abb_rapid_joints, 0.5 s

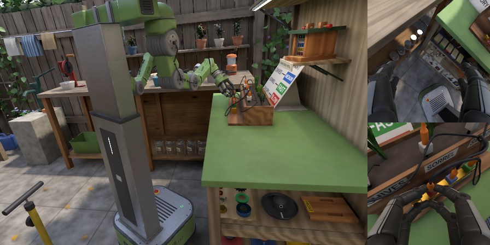R joints -10 12 48 46 11 -143 -123, 571 -281 85, -3 -68 -73, -99 9 -4, 7, tips 18 -7 145, 18 16 146, -18 4 145, -18 -5 145. L joints 21 -1 44 85 94 -144 127, 551 223 127, 37 -47 -80, -39 -86 32, 126, tips 18 74 147, 18 -74 147, -18 -74 147, -18 74 147. Torso joints 709. Base. Camera -602 -886 451, 69 61 -38, 63 -77 -9
T_ROB_R: MoveAbsJ [-10.0,12.4,47.8,46.4,11.0,-142.8,-122.7], vmax, fine, tool0;
T_ROB_R: g_MoveTo 7.0;
T_ROB_R: Set_thumb [18.1,-7.2,145.3];
T_ROB_R: Set_index [18.4,15.8,146.3];
T_ROB_R: Set_middle [-18.4,4.2,145.0];
T_ROB_R: Set_ring [-18.4,-5.0,144.8];
T_ROB_L: MoveAbsJ [20.7,-0.7,44.1,84.9,94.1,-143.8,126.5], vmax, fine, tool0;
T_ROB_L: g_MoveTo 126.1;
T_ROB_L: Set_thumb [18.4,74.0,146.6];
T_ROB_L: Set_index [18.4,-74.1,146.5];
T_ROB_L: Set_middle [-18.4,-74.1,146.5];
T_ROB_L: Set_ring [-18.4,74.1,146.5];
Set_torso [709.0];
Set_base [0.0,0.0,0.0];

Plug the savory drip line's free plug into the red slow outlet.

T_ROB_R: MoveAbsJ [-9.9,12.1,48.5,46.6,11.7,-143.6,-122.6], vmax, fine, tool0;
T_ROB_R: g_MoveTo 0.0;
T_ROB_R: Set_thumb [18.1,6.2,138.9];
T_ROB_R: Set_index [18.4,-8.1,135.4];
T_ROB_R: Set_middle [-18.4,-13.7,135.1];
T_ROB_R: Set_ring [-18.4,12.8,135.4];
T_ROB_L: MoveAbsJ [20.7,-0.7,44.1,85.0,94.2,-143.8,126.5], vmax, fine, tool0;
Set_base [-0.2,0.0,0.0];
